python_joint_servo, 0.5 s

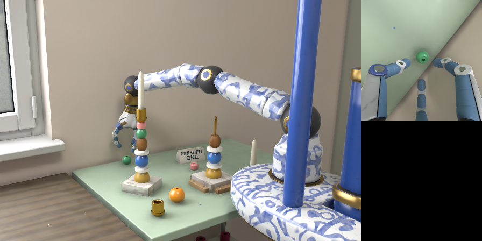R joints -9 71 32 39 -36 66 28, 719 211 82, 19 0 -98, 98 4 19, 53, tips 0 -34 146, 30 18 147, -31 17 147. Torso joints 539. Base. Camera -719 966 613, 79 -55 -26, -57 -82 1
arm.servo_j([-0.159, 1.239, 0.553, 0.676, -0.635, 1.153, 0.495])
arm.gripper.move(0.053)
arm.move_thumb(0.000, -0.034, 0.146)
arm.move_index(0.030, 0.018, 0.147)
arm.move_middle(-0.031, 0.017, 0.147)
torso.move(0.539)
base.move(0.000, 0.000, 0.000)

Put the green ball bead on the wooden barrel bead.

arm.servo_j([-0.167, 1.289, 0.553, 0.633, -0.637, 1.128, 0.452])
arm.move_thumb(0.000, -0.035, 0.146)
arm.move_middle(-0.031, 0.018, 0.146)
